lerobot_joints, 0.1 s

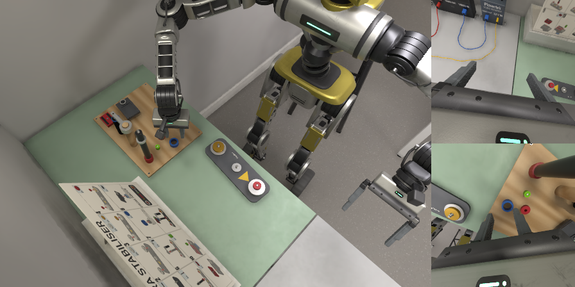R joints 73 43 -88 86 -102 80 6, 489 -232 82, 0 0 -100, 61 -79 0, 42. L joints -22 68 30 128 -119 66 21, 428 383 245, 69 -6 -72, -10 -99 -1, 110. Torso joints 471. Base. Camera 824 224 1004, -38 -31 -87, -64 77 1
{"right_j1.pos": 72.6, "right_j2.pos": 43.4, "right_j3.pos": -87.6, "right_j4.pos": 85.8, "right_j5.pos": -101.9, "right_j6.pos": 79.5, "right_j7.pos": 5.8, "right_grip.pos": 38, "left_j1.pos": -21.6, "left_j2.pos": 68.2, "left_j3.pos": 29.6, "left_j4.pos": 128.0, "left_j5.pos": -118.6, "left_j6.pos": 66.3, "left_j7.pos": 21.3, "left_grip.pos": 100, "t1.pos": 471.4, "forward.pos": 0.0, "left.pos": 0.0, "turn_left.pos": 0.0}

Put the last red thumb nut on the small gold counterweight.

{"right_j1.pos": 72.3, "right_j2.pos": 47.0, "right_j3.pos": -88.1, "right_j4.pos": 81.5, "right_j5.pos": -100.3, "right_j6.pos": 77.3, "right_j7.pos": -22.4, "right_grip.pos": 38, "left_j1.pos": -21.6, "left_j2.pos": 68.3, "left_j3.pos": 29.6, "left_j4.pos": 128.0, "left_j5.pos": -118.6, "left_j6.pos": 66.3, "left_j7.pos": 21.3, "left_grip.pos": 100, "t1.pos": 471.4, "forward.pos": -0.2, "left.pos": 0.0, "turn_left.pos": 0.0}
